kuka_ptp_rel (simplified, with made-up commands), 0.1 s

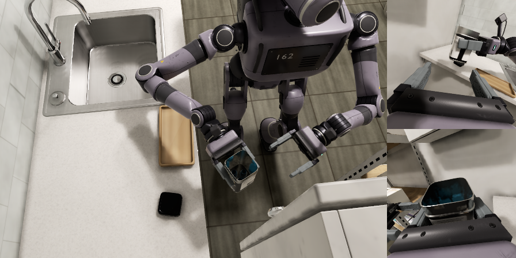R joints 54 70 -42 117 -125 29 30, 555 -266 211, 88 45 -13, 45 -89 -2, 78. L joints 55 9 -50 97 -125 38 2, 510 -126 165, 42 -90 -11, -90 -42 6, 94. Torso joints 337. Camera 799 -415 1063, -43 2 -90, 10 99 -2

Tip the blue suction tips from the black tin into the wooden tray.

R: PTP_REL {A1 -2.61, A2 3.81, A3 0.42, A4 0.53, A5 0.92, A6 -4.51, A7 0.27}
R: GRIP(67.4)
